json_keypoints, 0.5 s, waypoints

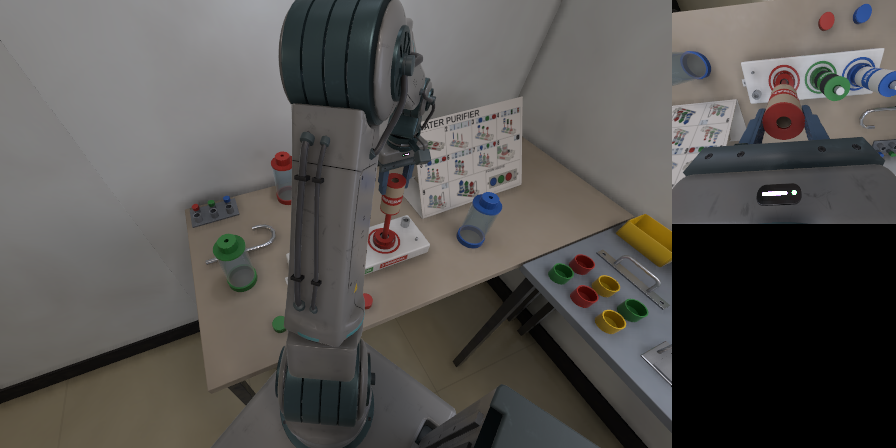R 207 -442 1103, -1 0 -100, 50 87 0, 50. Base. Head -52 49. Camera -29 88 1610, 40 -52 -75, -79 -61 0
{"arm": {"points": [208.1, -442.2, 1223.2, 189.5, -472.1, 1103.3, 224.5, -411.5, 1103.2]}, "base": [0.0, 0.0, 0.000], "head": [-0.910, 0.855]}

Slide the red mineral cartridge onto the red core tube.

{"arm": {"points": [207.8, -441.8, 1170.2, 190.6, -469.7, 1050.3, 223.0, -413.5, 1050.1]}, "head": [-0.908, 0.855]}
